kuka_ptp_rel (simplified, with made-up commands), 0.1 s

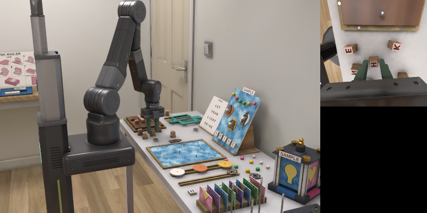R joints -36 38 124 0 18 121, 332 117 30, 0 0 -100, 100 9 0, 30. Torso joints 463. Base. Camera -217 -1478 653, 33 90 -28, 94 -35 -1

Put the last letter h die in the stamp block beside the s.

GRIP(0.0)
